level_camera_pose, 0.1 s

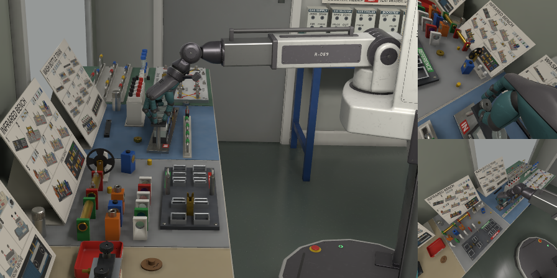R -133 732 1936, 1 100 1, -91 1 -42, 21, tips 15 32 122, 24 67 123, 7 70 123, -9 31 78, -18 32 70. Base. Camera 849, 1 38 92, 100 -3 0
R467683734501600501409501458021t500500500i500500500m500500500r500500500l500500500 B500500500

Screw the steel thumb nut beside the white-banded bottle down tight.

R466683734499600501400499508005t502509497i498490498m500495499r500499496l502499496
